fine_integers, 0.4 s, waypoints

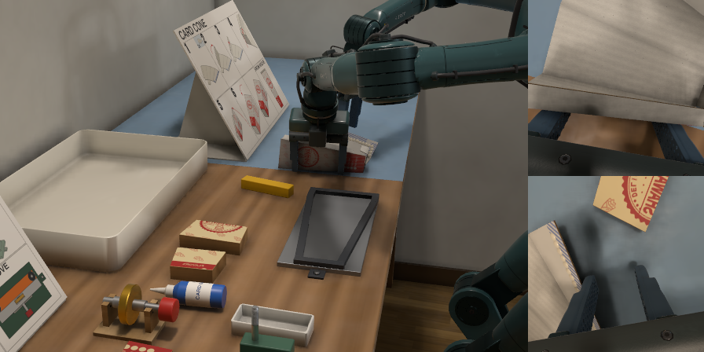R 477 -148 821, 11 -1 -99, -35 -94 -2, 41. L 492 62 797, 6 -27 -96, -99 -16 -1, 80. Base. Camera 196 1377 1317, 27 -89 -37, -95 -30 1
47711,-14776,82118,-30807,5654,-1687,4128,49216,6151,79674,22500,-19096,3289,8021,0,0,0

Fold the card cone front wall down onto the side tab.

48322,-12074,82998,-31198,4263,-2553,4128,49336,5858,79520,23664,-20045,967,8021,-17,-16,0
